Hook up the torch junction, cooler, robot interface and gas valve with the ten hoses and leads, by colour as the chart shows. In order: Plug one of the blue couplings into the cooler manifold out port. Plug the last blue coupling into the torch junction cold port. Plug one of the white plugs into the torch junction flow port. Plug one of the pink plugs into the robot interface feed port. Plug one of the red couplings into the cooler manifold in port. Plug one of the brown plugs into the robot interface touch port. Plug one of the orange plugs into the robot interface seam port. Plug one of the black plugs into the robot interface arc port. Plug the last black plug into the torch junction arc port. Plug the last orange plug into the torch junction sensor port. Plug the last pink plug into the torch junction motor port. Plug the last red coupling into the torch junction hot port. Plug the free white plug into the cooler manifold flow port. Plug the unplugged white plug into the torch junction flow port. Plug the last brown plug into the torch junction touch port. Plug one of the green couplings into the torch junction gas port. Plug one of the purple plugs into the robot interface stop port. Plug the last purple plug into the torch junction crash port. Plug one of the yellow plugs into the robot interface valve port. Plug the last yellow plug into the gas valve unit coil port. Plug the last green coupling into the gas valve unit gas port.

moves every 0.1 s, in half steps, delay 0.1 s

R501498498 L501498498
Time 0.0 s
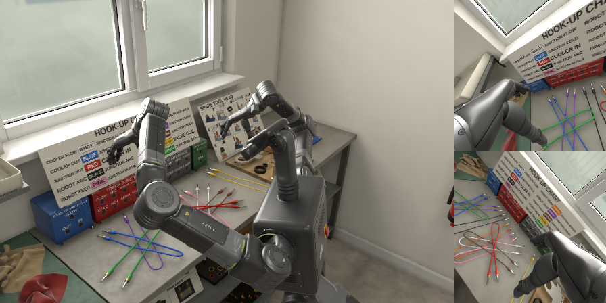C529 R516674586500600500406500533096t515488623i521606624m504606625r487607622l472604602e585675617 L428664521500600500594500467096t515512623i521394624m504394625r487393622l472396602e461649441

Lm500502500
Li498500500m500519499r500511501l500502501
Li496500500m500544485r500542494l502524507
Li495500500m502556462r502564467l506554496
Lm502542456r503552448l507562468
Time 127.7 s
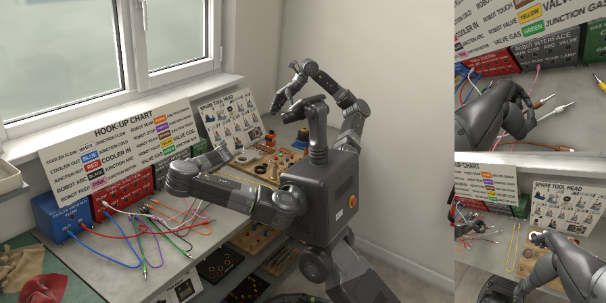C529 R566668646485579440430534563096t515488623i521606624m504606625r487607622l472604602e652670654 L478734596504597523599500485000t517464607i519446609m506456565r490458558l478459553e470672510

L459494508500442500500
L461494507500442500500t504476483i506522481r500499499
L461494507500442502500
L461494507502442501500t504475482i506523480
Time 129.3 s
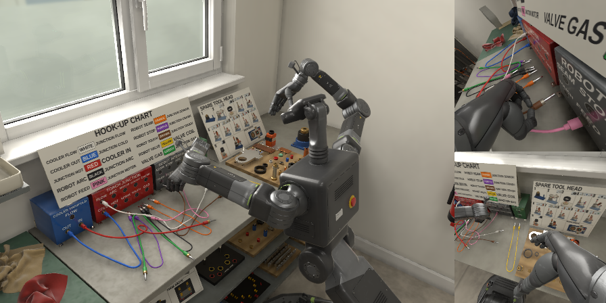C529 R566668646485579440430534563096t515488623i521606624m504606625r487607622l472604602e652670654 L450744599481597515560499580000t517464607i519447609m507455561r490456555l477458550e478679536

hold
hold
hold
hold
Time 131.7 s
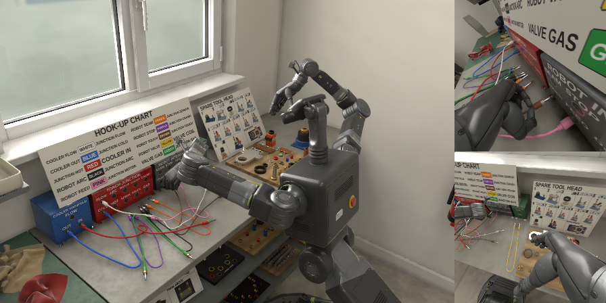C529 R566668646485579440430534563096t515488623i521606624m504606625r487607622l472604602e652670654 L446743602482596519572500569000t517464607i519447609m507455561r490456556l478458551e477678534

L491496506
hold
hold
L500498498t502484490i503514490m500500501
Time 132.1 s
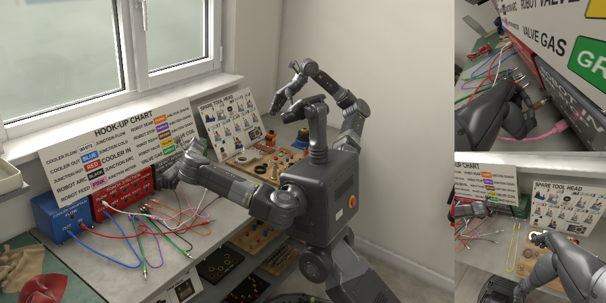C529 R566668646485579440430534563096t515488623i521606624m504606625r487607622l472604602e652670654 L444743604482597519572500569000t517464607i519447609m507455561r490456556l478458551e477679536

hold
Lt502483489i503515489l500501500
Lt503481487i504517487
Lt503478485i504519485
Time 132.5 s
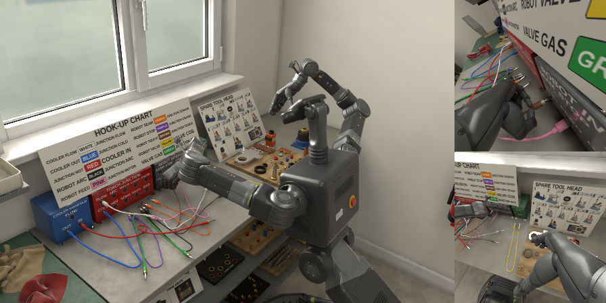C529 R566668646485579440430534563096t515488623i521606624m504606625r487607622l472604602e652670654 L444743604482596519572500569000t517464607i519447609m506455562r490456556l478458551e477679536

Lt504476482i505521482
Lt504474480i506523480
Lt504473479i506524479
hold
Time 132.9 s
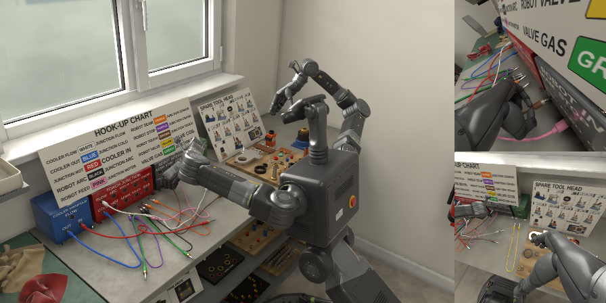C529 R566668646485579440430534563096t515488623i521606624m504606625r487607622l472604602e652670654 L444743604482596519572500569000t517464607i519447609m507455562r490457556l478458551e477679536

hold
hold
hold
hold
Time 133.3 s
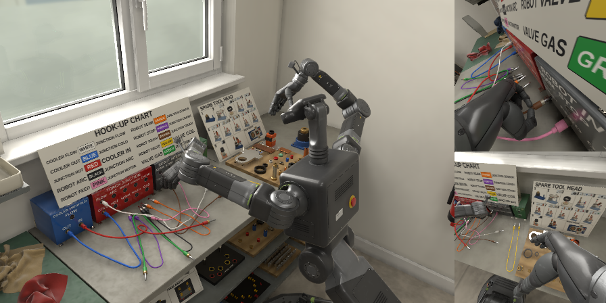C529 R566668646485579440430534563096t515488623i521606624m504606625r487607622l472604602e652670654 L444743604482596519572500569000t517464608i519446609m507455562r490457556l478458551e477679536

L496498501500494500500
L495498503500490500500
L492498508500488500500
L488498509500490502500
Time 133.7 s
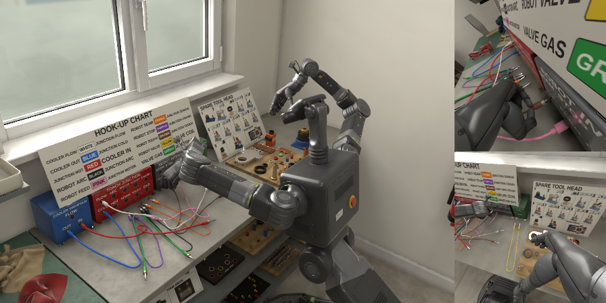C529 R566668646485579440430534563096t515488623i521606624m504606625r487607622l472604602e652670654 L443743604482597519570500571000t517464608i519446609m507455562r490457556l478458551e478679537

L486498510
L485498508500494500500
L484496510
L484498512502496501500
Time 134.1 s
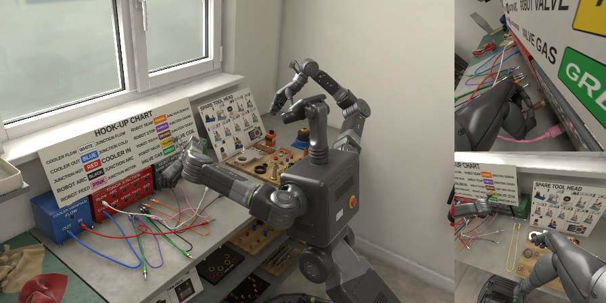C529 R566668646485579440430534563096t515488623i521606624m504606625r487607622l472604602e652670654 L442743605480597517566500575000t516464608i519446609m507455562r490457556l478458551e480680540

hold
L493498504
L496496501500500500500
hold
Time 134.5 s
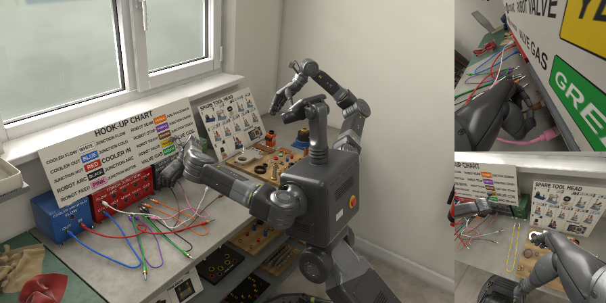C529 R566668646485579440430534563096t515488623i521606624m504606625r487607622l472604602e652670654 L440743607480596517565500576000t516464608i519446609m507455562r490457556l478458551e481681542

hold
L493498504
L487498507t506473478
L487498507
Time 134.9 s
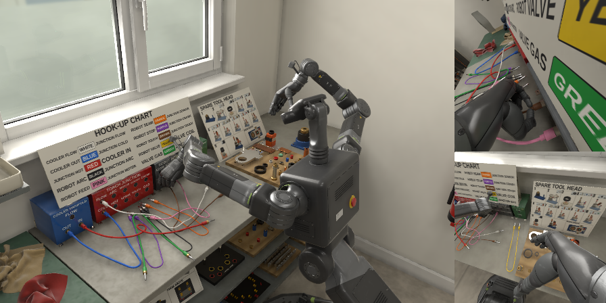C529 R566668646485579440430534563096t515488623i521606624m504606625r487607622l472604602e652670654 L440743607480596517565500576000t516464608i519446609m507455562r490457556l478458551e481681542

L489498507
L491498504
L494498501
L499498496
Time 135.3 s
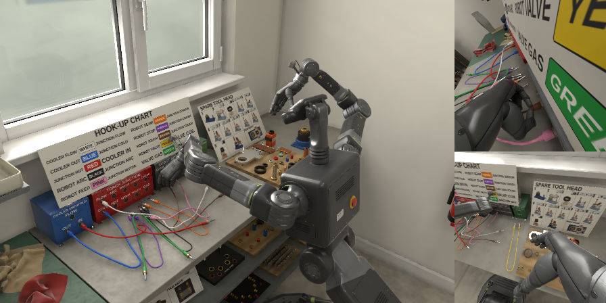C529 R566668646485579441430534563096t515488623i521606624m504606625r487607622l472604602e652670654 L440743607480597517564500576000t515464607i519446609m507455562r490457556l478458551e482682543

L502498493
L505498495
hold
L503498495
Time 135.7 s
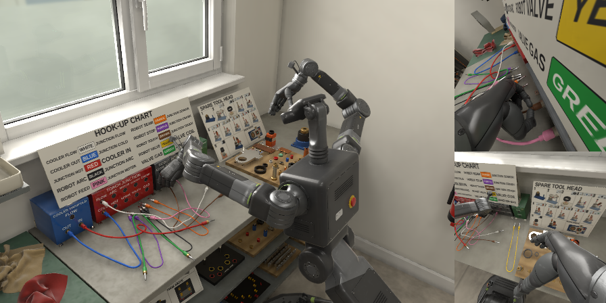C529 R566668647485579440430534563096t515488623i521606624m504606625r487607622l472604602e652670654 L440743607480596517565500576000t516464608i519446609m507455562r490457556l478458551e481681542

L503498495
hold
Lt506474481i506523479
Lt503486492i503513492
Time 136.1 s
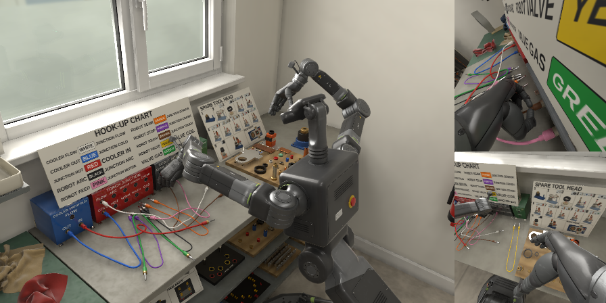C529 R566668646485579440430534563096t515488623i521606624m504606625r487607622l472604602e652670654 L440743607480596517565500576000t516464608i519446609m507455562r490457556l478458551e481681542

L501498498t500501500i500501500
Li500499500
Lt500502500i500498500
Lt500503500i500497500
L500498498t500504500i499494500m500501502r500501502l500501501
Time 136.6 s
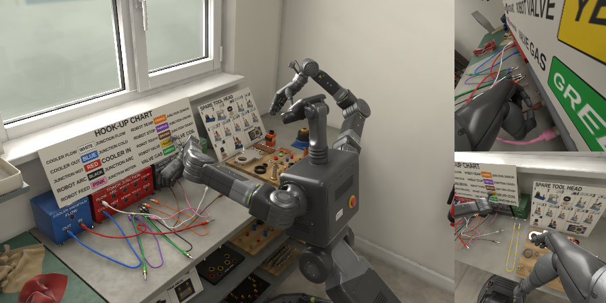C529 R566668646485579440430534563096t515488623i521606624m504606625r487607622l472604602e652670654 L440743607480596517565500576000t516465608i519445609m507455562r490457556l478458551e481681542

L500492498t501507500i499491499m500501506r500502504l501501503
L501482498t501503499r500502507l501502506
L506462492500498500500m500500506r500501505
L515442484500494500500t501499499i500499499m500500506r500500504l500501502
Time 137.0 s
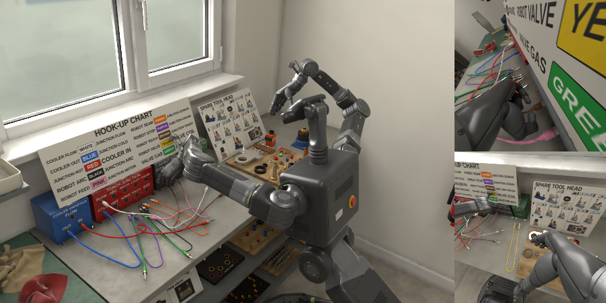C529 R566668646485579440430534563096t515488623i521606624m504606625r487607622l472604602e652670654 L440742607480596517565500576009t517471607i518437609m507456567r490458560l478460554e481681542

L524430470500490498500r500500502l500500502
L529430456500488498500m500501504r500500502
L522450439499484496500m500500502r500500502e491448463
L511476425497482497500m500500501l501500502
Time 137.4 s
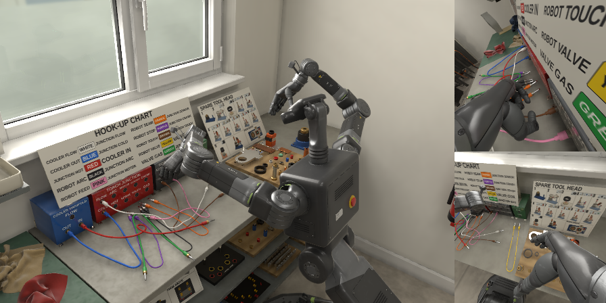C529 R566668646485579440430534563096t515488623i521606624m504606625r487607622l472604602e652670654 L445728601479597516560500580008t517470606i518436608m507456574r490459564l478461557e480673538

L495504419497482497500r500501501
L483528422497484497500r500501501
L478532435497488497500l500500501
L483524455498492499500
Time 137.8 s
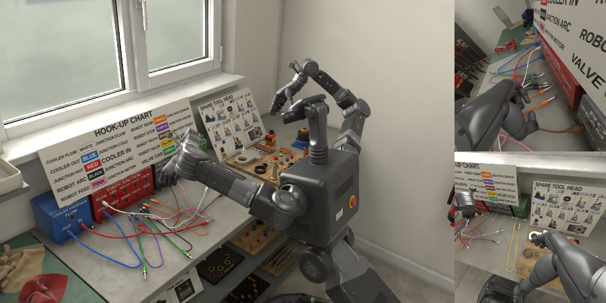C529 R566668646485579440430534563096t515488623i521606624m504606625r487607622l472604602e652670654 L443730586480597512550500587008t517470606i518436608m507456574r490460566l479461559e476669528

L492512475500496498500
L497504486
hold
hold
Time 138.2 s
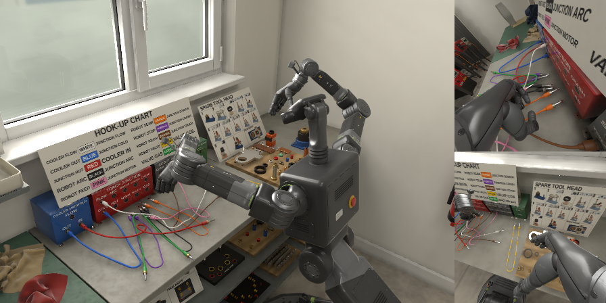C529 R566668646485579440430534563096t515488623i521606624m504606625r487607622l472604602e652670654 L442733582480597511548500588008t517470606i518436608m507456574r490460566l479461560e474670524

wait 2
L500500498
L496510499497500503500t500498499i500502499
L489524498493500504500t501495498i501504498m500500498r500500498l500500498
L482544500487502507500t500498500i500501500m499500500r499500500l501500500
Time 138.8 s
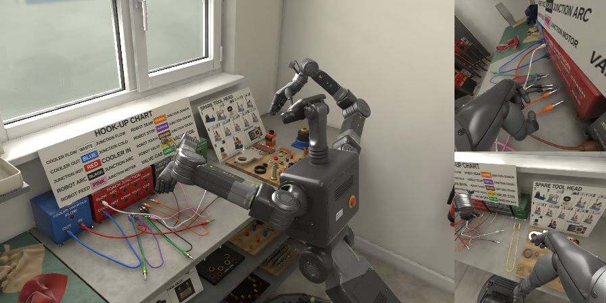C529 R566668646485579440430534563096t515488623i521606624m504606625r487607622l472604602e652670654 L441733582480597510548501588008t517470606i518437607m507456574r490460566l479461560e474671524

L478558501485504508500t500501501m500500501r500500501
L478560503486504510500r500500501l500500501
L484552502491502506500
L492538500
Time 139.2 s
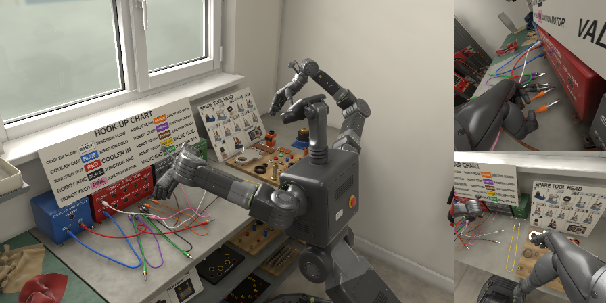C529 R566668646485579440430534563096t515488623i521606624m504606625r487607622l472604602e652670654 L437744582476597502549511587006t518468606i518438607m506456574r490460566l479461560e475677530

L500524500502500500500
L505514505509500496500
L506512507515500492500
L503508505517500492500
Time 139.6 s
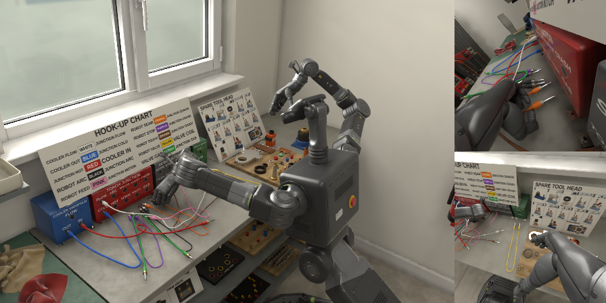C529 R566668646485579440430534563096t515488623i521606624m504606625r487607622l472604602e652670654 L436750583475597502549511586007t518469607i518438607m507456574r490460566l478461560e475681532

L502506501515500492500
L502502500509500494500
L501500498505500497500
hold
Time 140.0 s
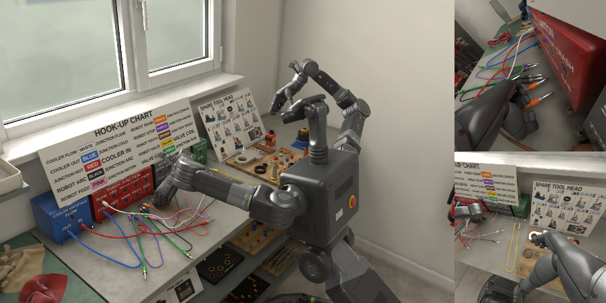C529 R566668646485579440430534563096t515488623i521606624m504606625r487607622l472604602e652670654 L437752585480597511549501587007t518469607i518437607m507456574r490460566l478461560e473681529

hold
hold
L499498496
Lt500496500i500503501
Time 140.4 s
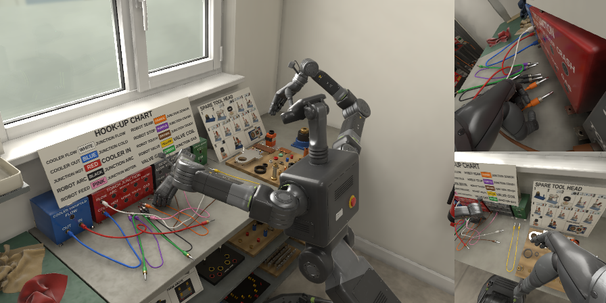C529 R566668646485579440430534563096t515488623i521606624m504606625r487607622l472604602e652670654 L437752585481597511549500587007t518469607i518437607m507456574r490460566l478461560e473681528

L499494494t500495500i501505501
L499492494
Li501506500
Lt500499500i500506500
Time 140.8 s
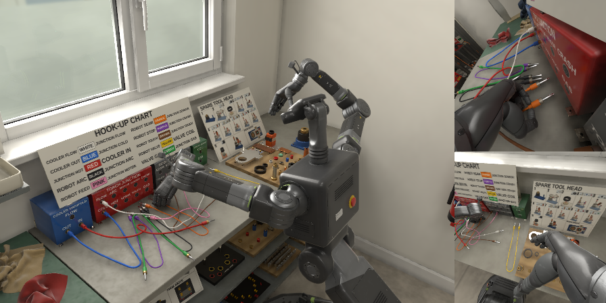C529 R566668646485579440430534563096t515488623i521606624m504606625r487607622l472604602e652670654 L437751584480597511549500587001t518465607i519441609m507456574r490460566l478461560e473681528

Lt500499500i500506499
Lt500501499i500502498
Lt501490493i502510492m500500498r500500498l501500498
L500496498t503480486i504518485m500500497r500500497
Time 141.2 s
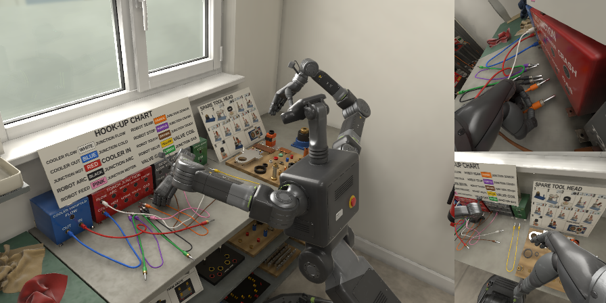C529 R566668646485579440430534563096t515488623i521606624m504606625r487607622l472604602e652670654 L437751584481597511549500587000t517465607i519446608m507456574r490460566l478461560e473681527

L501486498t504476483i505521482l501500497
L503470495i502522482m500500497r500500497
L512448489t504475482i505524481m500500497r500500497l501500497
L517434486t504476483m500500497
